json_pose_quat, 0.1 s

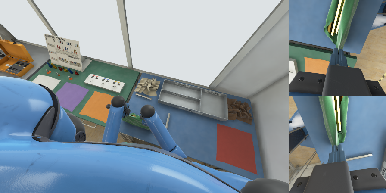R 334 71 134, 8 0 -100, 100 -3 8, 2. L 340 242 136, 8 0 -100, -100 3 -8, 2. Base. Camera 94 20 896, 49 15 -86, 29 -96 0
{"right": {"position": [0.334, 0.071, 0.134], "rotation": [0.029, 0.716, 0.697, 0.027], "gripper": 0.002}, "left": {"position": [0.340, 0.242, 0.136], "rotation": [0.027, -0.697, 0.716, -0.028], "gripper": 0.002}, "base": [0.000, 0.000, 0.000]}

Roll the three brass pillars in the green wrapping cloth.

{"right": {"position": [0.328, 0.072, 0.136], "rotation": [0.031, 0.716, 0.697, 0.031], "gripper": 0.000}, "left": {"position": [0.333, 0.242, 0.136], "rotation": [0.031, -0.697, 0.716, -0.030], "gripper": 0.000}}
